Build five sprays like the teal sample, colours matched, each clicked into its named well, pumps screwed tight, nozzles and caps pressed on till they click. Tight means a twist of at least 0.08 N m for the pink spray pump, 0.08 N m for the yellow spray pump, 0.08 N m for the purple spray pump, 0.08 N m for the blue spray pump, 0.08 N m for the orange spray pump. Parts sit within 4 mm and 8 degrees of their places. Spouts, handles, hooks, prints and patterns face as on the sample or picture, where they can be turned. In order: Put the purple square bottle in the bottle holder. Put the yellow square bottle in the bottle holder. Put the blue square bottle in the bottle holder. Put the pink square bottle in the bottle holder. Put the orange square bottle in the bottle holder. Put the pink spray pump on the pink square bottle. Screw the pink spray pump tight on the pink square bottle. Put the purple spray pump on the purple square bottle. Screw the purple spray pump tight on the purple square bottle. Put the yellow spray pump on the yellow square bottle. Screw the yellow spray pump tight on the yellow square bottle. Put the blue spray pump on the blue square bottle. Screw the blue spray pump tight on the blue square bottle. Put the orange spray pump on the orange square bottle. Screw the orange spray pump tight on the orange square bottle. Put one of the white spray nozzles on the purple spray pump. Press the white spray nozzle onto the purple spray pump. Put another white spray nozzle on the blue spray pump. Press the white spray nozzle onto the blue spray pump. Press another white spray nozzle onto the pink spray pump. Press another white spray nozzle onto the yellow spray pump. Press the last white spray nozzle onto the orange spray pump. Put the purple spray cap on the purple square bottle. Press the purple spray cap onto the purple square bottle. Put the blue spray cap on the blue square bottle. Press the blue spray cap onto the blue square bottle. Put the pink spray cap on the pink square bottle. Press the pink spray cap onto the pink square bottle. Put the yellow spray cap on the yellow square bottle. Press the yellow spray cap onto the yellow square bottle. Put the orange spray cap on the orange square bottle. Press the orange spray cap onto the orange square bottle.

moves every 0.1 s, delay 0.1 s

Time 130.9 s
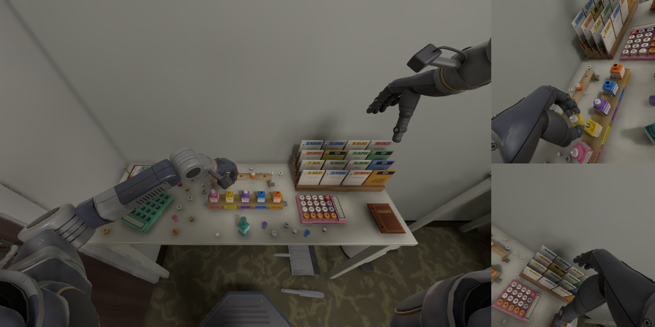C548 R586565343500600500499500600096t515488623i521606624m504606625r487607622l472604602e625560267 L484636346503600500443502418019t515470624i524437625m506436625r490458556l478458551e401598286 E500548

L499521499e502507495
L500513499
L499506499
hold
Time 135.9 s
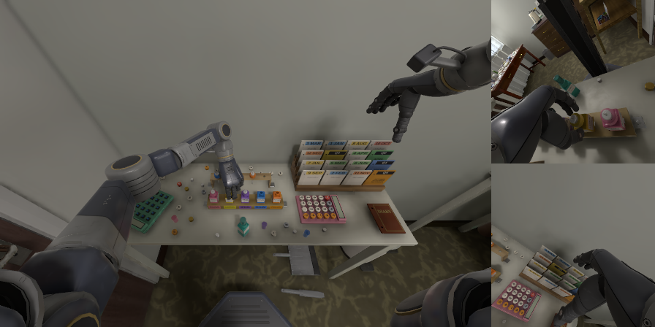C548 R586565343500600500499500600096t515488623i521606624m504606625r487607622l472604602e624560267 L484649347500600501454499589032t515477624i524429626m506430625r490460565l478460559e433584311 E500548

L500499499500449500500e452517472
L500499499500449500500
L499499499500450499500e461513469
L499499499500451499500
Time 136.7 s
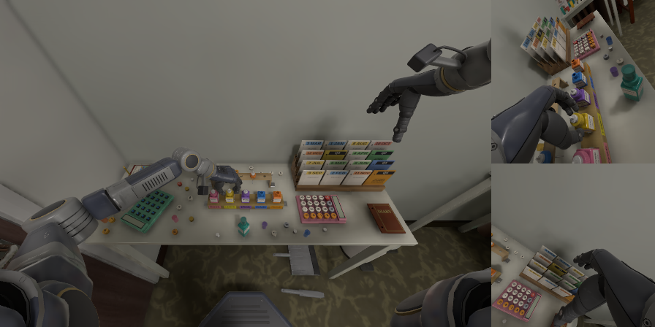C548 R586565343500600500499500600096t515488623i521606624m504606625r487607622l472604602e625560267 L484649347500600500405500469032t515477624i524429626m506430625r490460566l478461559e401596288 E500548

L499499500500456500500
L499500500500455500500
L500500500500452501500
L499500500500449501500
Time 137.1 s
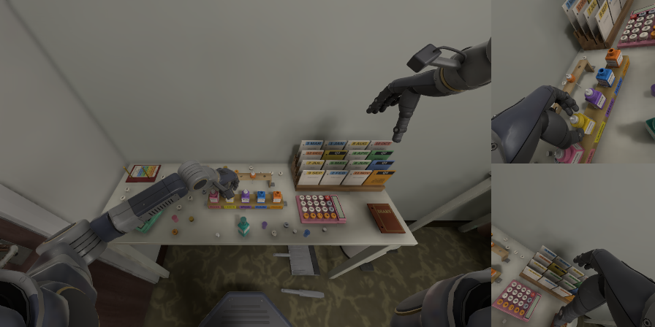C548 R586565343500600500499500600096t515488623i521606624m504606625r487607622l472604602e625561267 L485649347501600500450500413032t515477624i524429626m506430625r490460566l478461559e406608281 E500548

L499500499500449501500
L499501499500449501500e542508519
L499501499500449501500
L498500499500449501500
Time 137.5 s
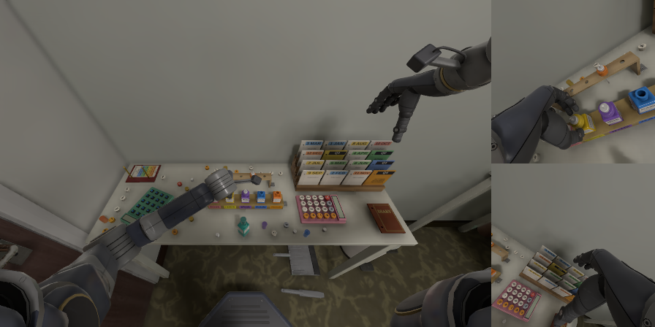C548 R586565343500600500499500600096t515488623i521606624m504606625r487607622l472604602e624561267 L484649347501600500524500403032t515477624i524429626m506430625r490460566l478461559e422616285 E500548

L499500498499449501500e547494522
L500500498499461501500
L500500498500481501500
hold
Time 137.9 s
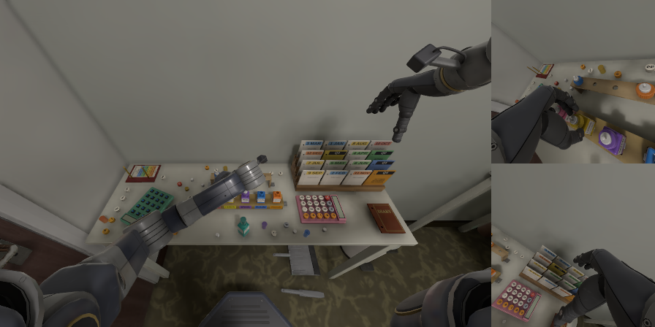C548 R586565343500600500499500600096t515488623i521606624m504606625r487607622l472604602e624560267 L484649347500600500578500438032t515477624i524429626m506430625r490460566l478461559e440615293 E500548

L498499499
hold
Lt500495500i500507500m500505500
hold
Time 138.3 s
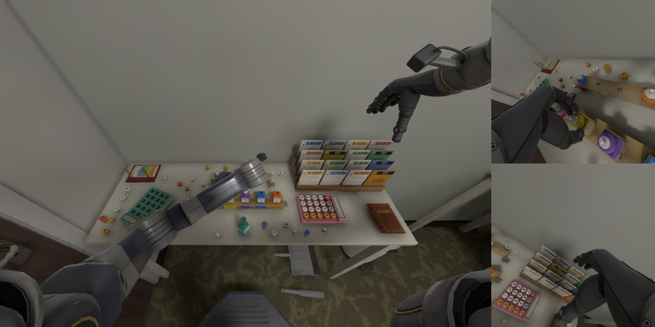C548 R586565343500600500499500600096t515488623i521606624m504606625r487607622l472604602e624560267 L484649347500600501584500445032t515477624i524429626m506430625r490460566l478461559e441615293 E500548

Lt500495500i500507499m500505500
Lt500495500i500508499m500506500
Lt500501500
Lt500499499i500501499m500501499
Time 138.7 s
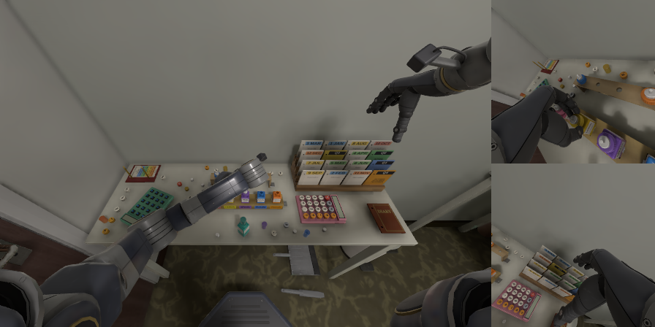C548 R586565343500600500499500600096t515488623i521606624m504606625r487607622l472604602e624560267 L484649347500600500584501445021t515472625i524437626m506435626r490460566l478461559e441615293 E500548

Lt500494498i499501499m500501498r500500498l501500499
Lm500501499r500500497l501500498
L499499499500512500500i499503500
L499499499500533500500r500500497l500500497e471504490
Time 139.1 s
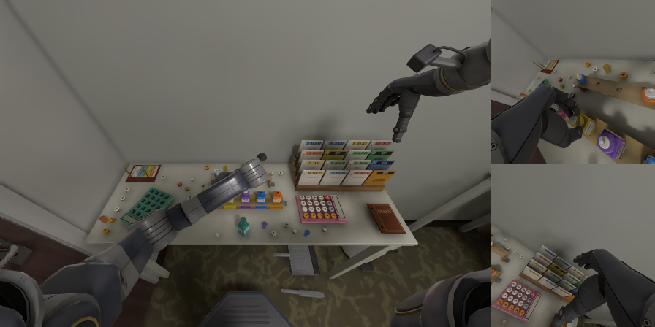C548 R586565343500600500499500600096t515488623i521606624m504606625r487607622l472604602e624560267 L484649347500600500584500445020t515472624i524437625m507436625r490460565l479461558e441615293 E500548

L498500499500548500500m500503499
L498500499500553500500r500499498e454502479
L499500499500553500500
L499500499500553500500e456491482
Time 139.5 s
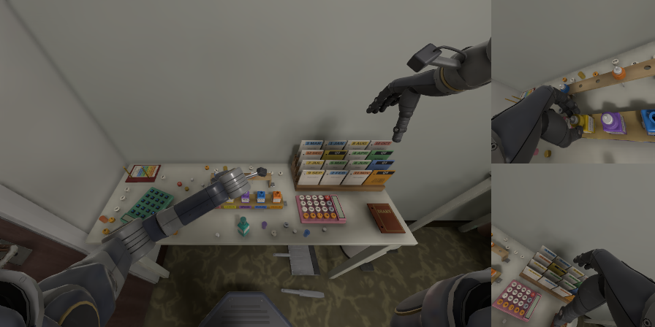C548 R586565343500600500499500600096t515488623i521606624m504606625r487607622l472604602e624560267 L484649347499600500535500406020t515472624i524437626m507436625r490460562l479461556e426616286 E500548

L499500499499553499500
L499500499499553499500
L499500499500550499500e469471504
L498500499500546499500
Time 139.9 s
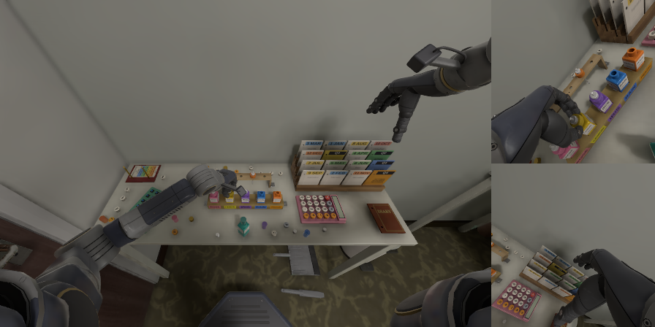C548 R586565343500600500499500600096t515488623i521606624m504606625r487607622l472604602e624561267 L485650347499600500457499410020t515472624i524437626m507436625r490459561l479461556e408611280 E500548

L498500499499543500500
L498500500499542500500
L499500500500542499500
L499499500500545499500
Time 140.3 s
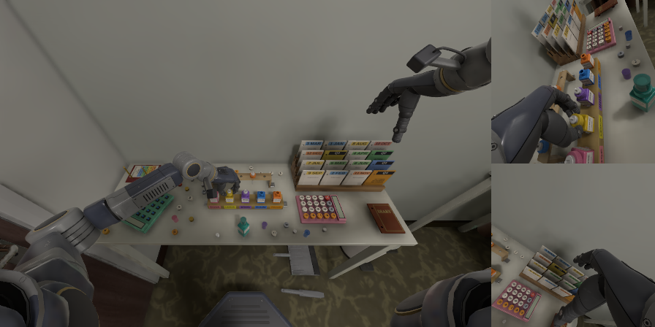C548 R586565343500600500499500600096t515488623i521606624m504606625r487607622l472604602e624561267 L484650347499600500410499457020t515471624i524437626m507436625r490459561l479461556e402599286 E500548

L499499500499549500500
L499500500499552500500
L499500500499553500500e542481537
L499499499499554500500
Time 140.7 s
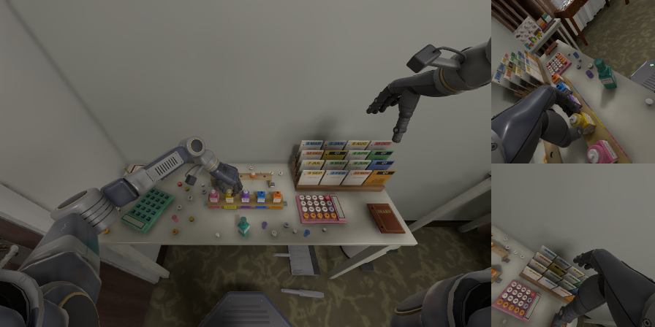C548 R586565343500600500499500600096t515488623i521606624m504606625r487607622l472604602e624561267 L484650347500600501404500527020t515471624i524437626m507436625r490459561l479461556e412595298 E500548

L500499499500554500500
L500499499500553500500e557478526
L500499499500553500500
L500498499499541501500
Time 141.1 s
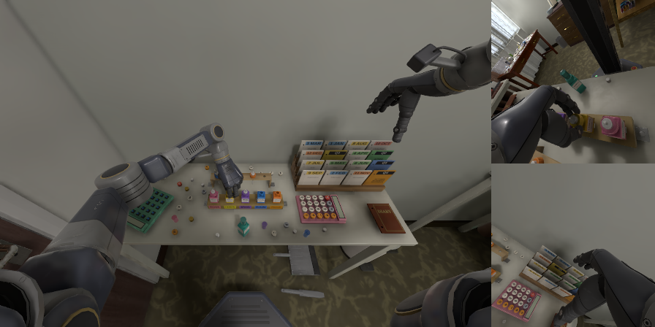C548 R586565343500600500499500600096t515488623i521606624m504606625r487607622l472604602e624560267 L484650347500600501445500583020t515471624i524437626m507436625r490459561l479461556e433586311 E500548

L500498499499520501500
hold
hold
Lt499496499i499504498r500500499l500499499
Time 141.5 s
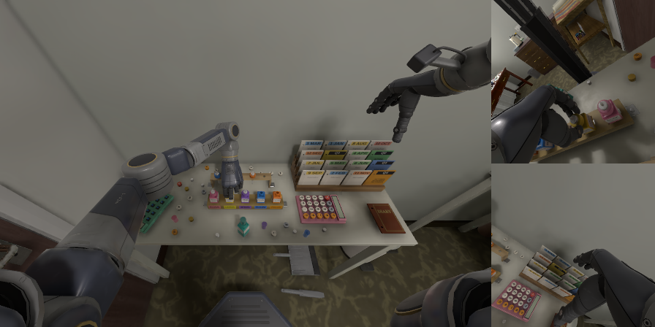C548 R586565343500600500499500600096t515488623i521606624m504606625r487607622l472604602e624561267 L484650347500600499489501599020t516471624i524437626m507436625r490459561l479461556e444583313 E500548

hold
hold
hold
hold
Lt499497500i500503500m500502500
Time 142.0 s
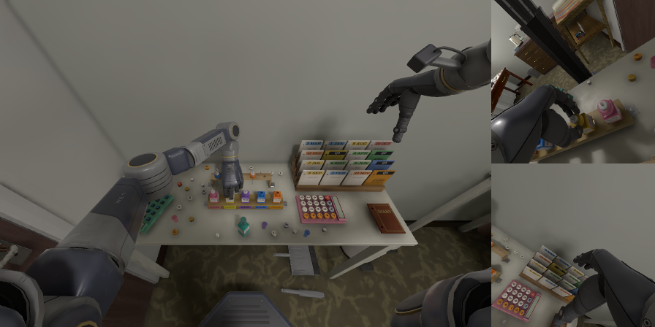C548 R586565343500600500499500600096t515488623i521606624m504606625r487607622l472604602e624561267 L484650347500600499489501599020t515471624i524437625m507436625r490459560l478460555e444583313 E500548

Lt500499500i500501500m500501500
Lt500501500i500499500m500499500
L500499498t500502500i500498500m500498500
Lt500503500i500497500m500496500
Lt500504500i500496500m500495500
Li500496500
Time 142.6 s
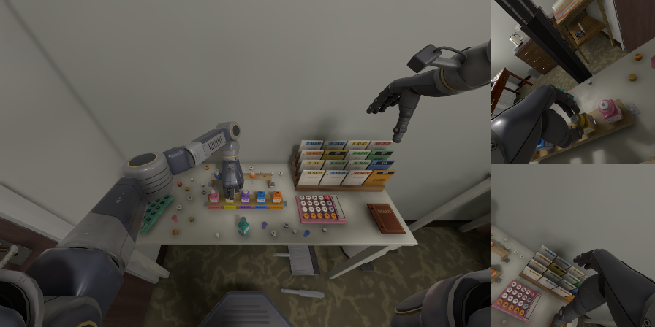C548 R586565343500600500499500600096t515488623i521606624m504606625r487607622l472604602e624561267 L485650347500600499489501599025t516474624i524434626m507434626r490459560l478460555e444583313 E500548

Lt500502500i500496500r500500502l500500502
hold
hold
L499499499500497500500r500500502l500500502
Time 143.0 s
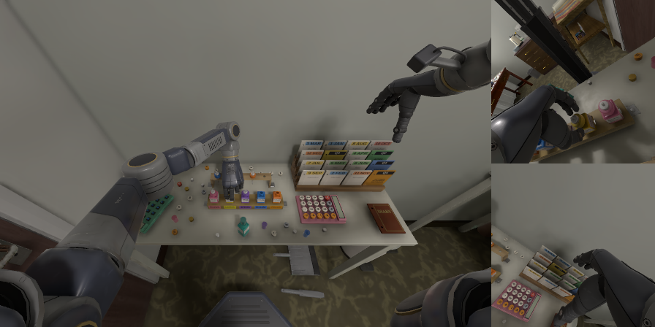C548 R586565343500600500499500600096t515488623i521606624m504606625r487607622l472604602e624561267 L485650347500600499489501599032t515477624i524430626m507430626r490459562l478460556e444583313 E500548

L499500499501478500500r500500502
L499500498501458500500e458512491
L497499498500448500500r500500502l500500501
L498499499500446499500e447518477
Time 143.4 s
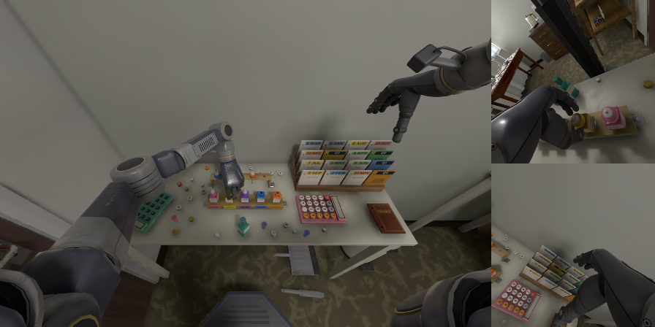C548 R586565343499600500499500600096t515488623i521606624m504606625r487607622l472604602e624560267 L484650347499600500458500591032t515477624i524429626m507430626r490459564l478460558e435585311 E500548

L499499499500447499500
L500499498500447499500r500501501l501501501
L500499499501447499500e460518466
L499499499500447500500
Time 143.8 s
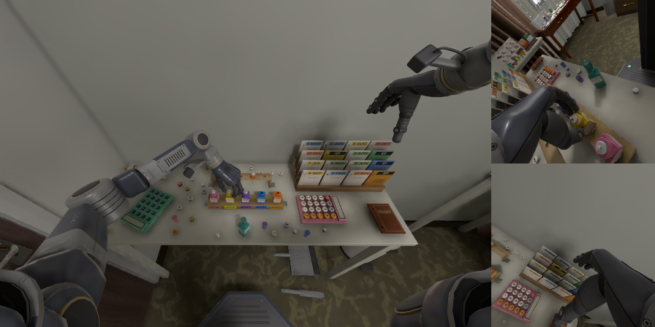C548 R586565343500600500499500600096t515488623i521606624m504606625r487607622l472604602e625561267 L485650347500600500405500532032t515477624i524429626m507430626r490459565l478460559e414594299 E500548

L499499498500451500500
L500499498500454499500e489519473
L500499499500456499500
L500500499500456500500
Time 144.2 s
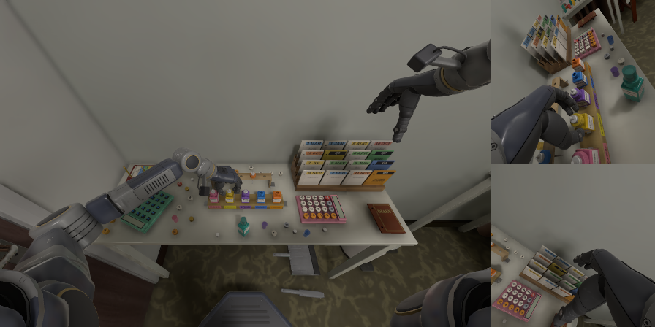C548 R586565343500600500499500600096t515488623i521606624m504606625r487607622l472604602e625561267 L484650347500600500409500459032t515477624i524429626m507430626r490460566l479461559e403600286 E500548

L500500499500455500500
L500499500500452500500
L500499500500450501500
L499500500500448501500
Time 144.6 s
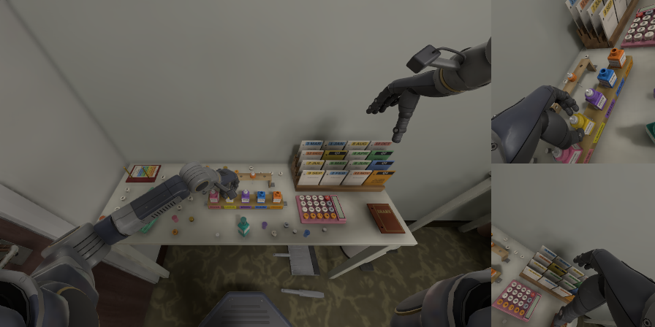C548 R586565343500600500499500600096t515488623i521606624m504606625r487607622l472604602e625561267 L485650347500600500447500415032t515477624i524429626m507430626r490460566l479461559e408610280 E500548

L498500499500447501500e542514515
L498501499500446501500
L499501499500446501500e547500525
L499501498499446501500
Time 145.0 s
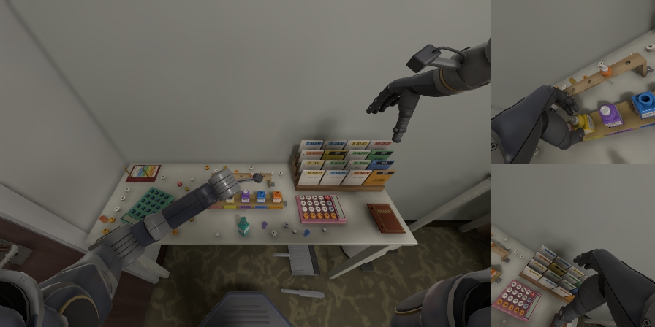C548 R586565343500600500499500600096t515488623i521606624m504606625r487607622l472604602e624561267 L485649347501600500522500403032t515477624i524429626m507430626r490460566l479461559e425617285 E500548

L499499498499452501500
L500499498499472501500
L499500498500490501500
hold
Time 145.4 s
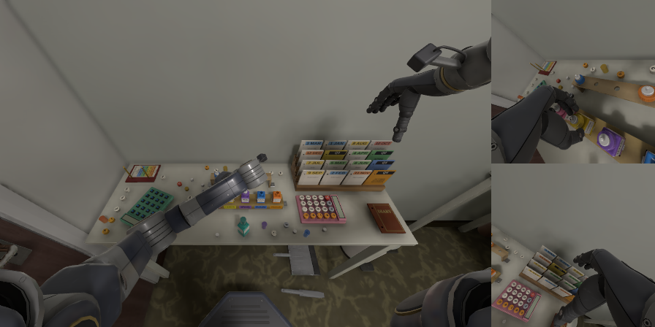C548 R586565343500600500499500600096t515488623i521606624m504606625r487607622l472604602e624560267 L484649347500600500583500444032t515477624i524429626m507430626r490460566l479461559e441616292 E500548

hold
hold
hold
hold
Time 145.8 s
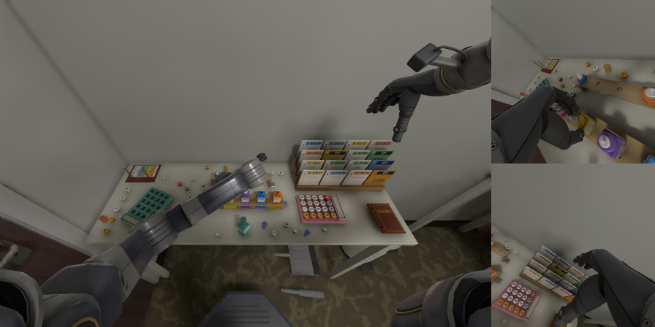C548 R586565343500600500499500600096t515488623i521606624m504606625r487607622l472604602e624560267 L484649347500600500584500446032t515477624i524429626m507430626r490460566l479461559e442616292 E500548

L499500500
hold
hold
Lt500499500i500503500m500502500
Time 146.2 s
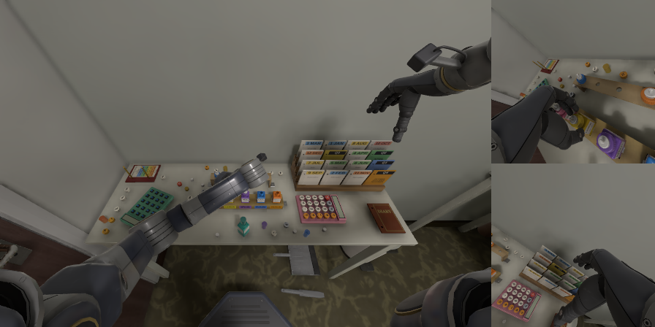C548 R586565343500600500499500600096t515488623i521606624m504606625r487607622l472604602e624560267 L484649347500600500584500445032t515477624i524429626m507430626r490460566l479461559e442616292 E500548

Lt500495500i500507500m500506500
hold
Lt500495500i500507500m500506500
Lt499496500i500507500m500506500
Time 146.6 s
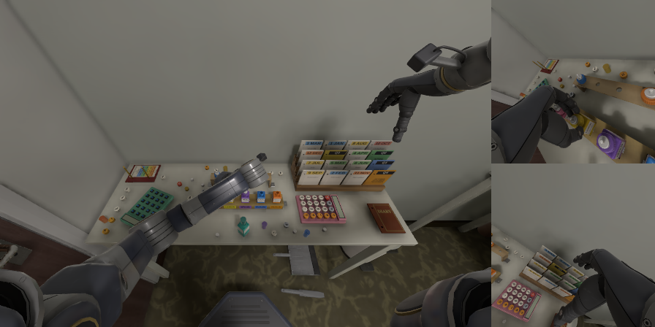C548 R586565343500600500499500600096t515488623i521606624m504606625r487607622l472604602e624560267 L484649347500600500584500445023t516473624i524436626m507435626r490460566l479461559e442616292 E500548

Lt499501500i500507500m500501500
Lt500497499i499503499m499502499
Lt501495498m499502498r500500498l500500498
Lr500500497
L499500498500514500500l500500497e487500497
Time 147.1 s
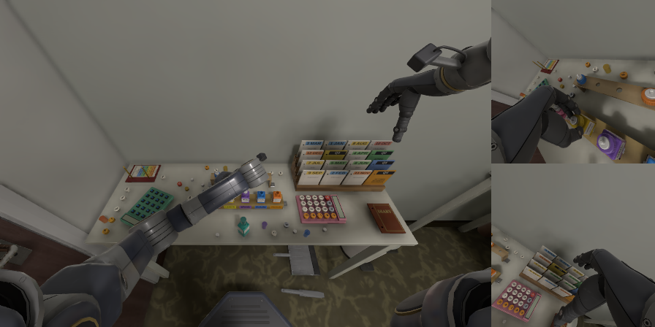C548 R586565343500600500499500600096t515488623i521606624m504606625r487607622l472604602e624560267 L484649347500600500584500445020t515473624i524438626m506437626r490460566l479461559e442615292 E500548

L499500499500536500500r500500497
L499499499500549500500t500496500i499503499r500499498l500499498e457505482
L499499499500552500500t499496500
L499500499500553500500e455498478
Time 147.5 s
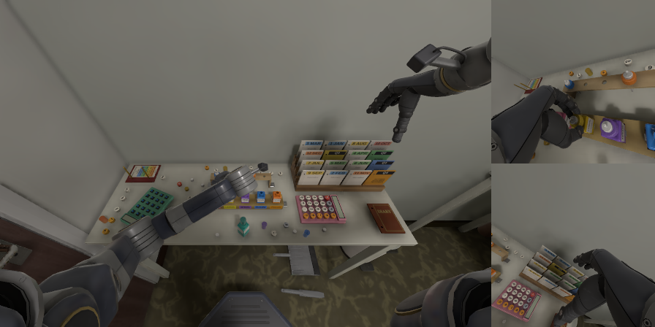C548 R586565343500600500499500600096t515488623i521606624m504606625r487607622l472604602e624561267 L484650347500600500560500420020t516472624i524438626m506437625r490460562l479461556e430617288 E500548

L499500499500553500500
L499499499500553500500e459485488
L499499499500553499500
L498500499499551499500
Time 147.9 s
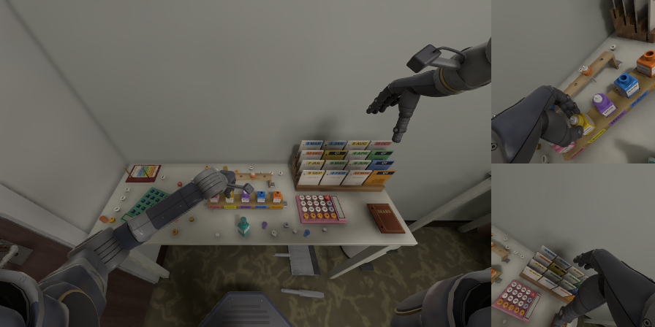C548 R586565343500600500499500600096t515488623i521606624m504606625r487607622l472604602e624561267 L485650347499600500474500404020t516472625i523438626m506437625r490459561l478460555e412614280 E500548

L498500499499547499500
L498500500500544499500
L498500500500543500500
L499499500500544500500
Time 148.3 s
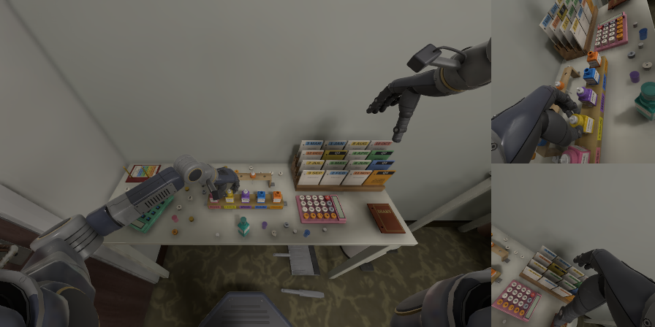C548 R586565343500600500499500600096t515488623i521606624m504606625r487607622l472604602e624561267 L485650347500600500416500445020t515472625i523437626m506436625r490459561l478460555e403603284 E500548

L499499501499547499500
L499499501499551499500
L499499500500553500500e536481537
L500499500500554500500t498497499i500504499r499499499
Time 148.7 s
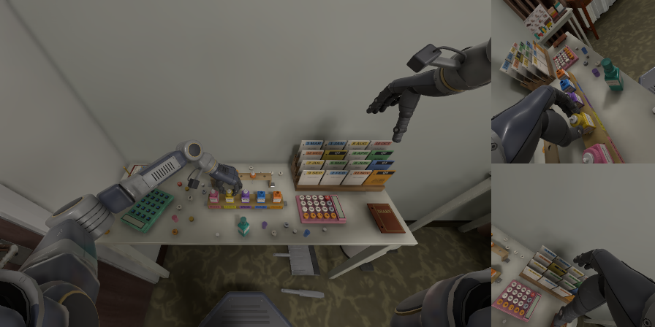C548 R586565343500600500499500600096t515488623i521606624m504606625r487607622l472604602e624561267 L484650347500600500401500513020t516472625i523437626m506436625r490459561l478460555e410597295 E500548

L500499500500554500500
L500499499499553500500e555477530
L500499499499553501500
L500498499500552501500
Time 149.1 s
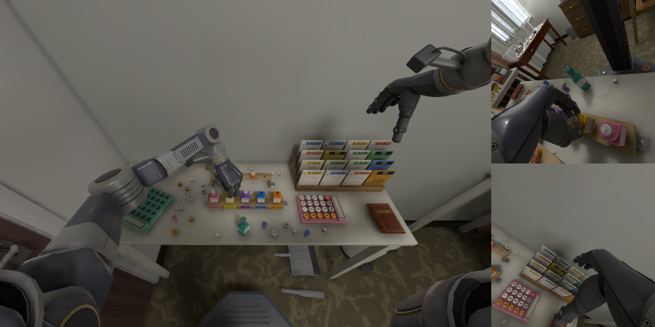C548 R586565343500600500499500600096t515488623i521606624m504606625r487607622l472604602e624561267 L484650347501600500441500581020t515472624i524438626m506437625r490458561l478460555e429588309 E500548

L500498499500536500500
hold
L500498499500503501500
hold
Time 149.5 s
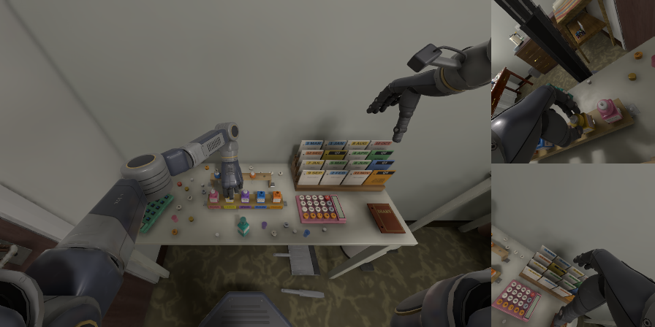C548 R586565343500600500499500600096t515488623i521606624m504606625r487607622l472604602e624560267 L484650347501600500489500599020t515472624i524437626m506437625r490458561l478460555e443583313 E500548

hold
Lt500499500i500501500m500501500
Lt500501500i500499500m500499500
Lt500502500i500498500m500498500
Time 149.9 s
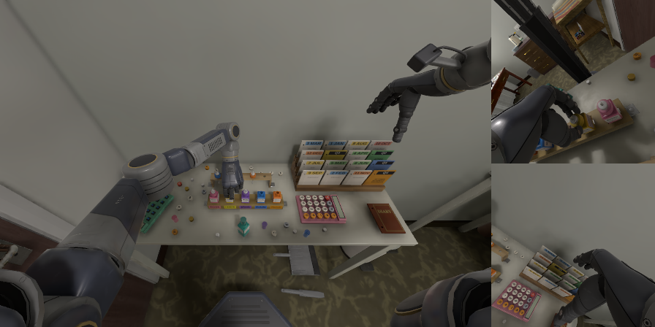C548 R586565343500600500499500600096t515488623i521606624m504606625r487607622l472604602e624560267 L484650347500600500489500599020t515472624i524437626m506436625r490458561l478460555e445583313 E500548

Lt500503500i500497500m500497500
Lt500505500i500496500m500496500
Lt500503500i499493499m500496500r500500502l500500501
Li499495499m500497500r500501503l501501503
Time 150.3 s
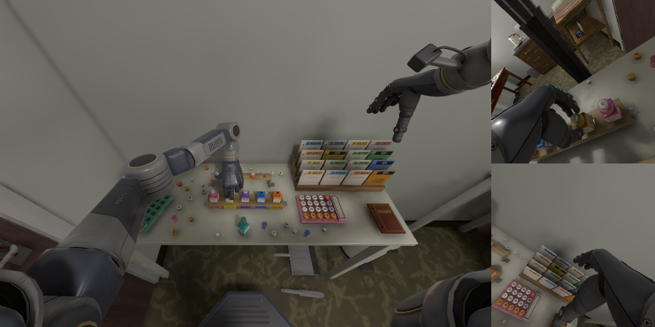C548 R586565343500600500499500600096t515488623i521606624m504606625r487607622l472604602e624560267 L484650347500600500489500599027t515475624i525434626m506433625r490458561l478460555e445583313 E500548

Lr500502503
Li500501500r500501503l501501503
L499499498500499500500i500501500
L499500498500483500500r500500502e486502498
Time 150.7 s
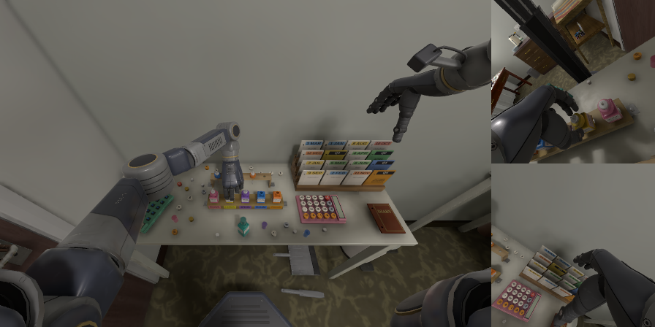C548 R586565343500600500499500600096t515488623i521606624m504606625r487607622l472604602e624560267 L484650347500600500489500599032t514477624i524429625m506430625r490460565l479461559e445583313 E500548

L499500499500464500500
L497500499500454499500
L498500498500451499500e450518481
L498499498500451500500
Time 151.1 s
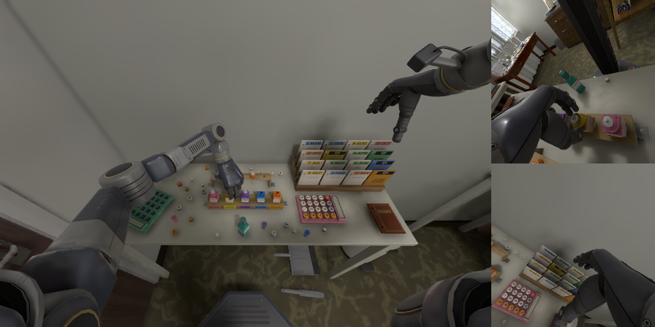C548 R586565343500600500499500600096t515488623i521606624m504606625r487607622l472604602e624560267 L484650347500600500439500580032t514477624i524430625m506430625r490460566l479461559e432587310 E500548

L499499498500452500500
L500499499500451499500e461518469
L500499499500451499500
L499499499500452500500
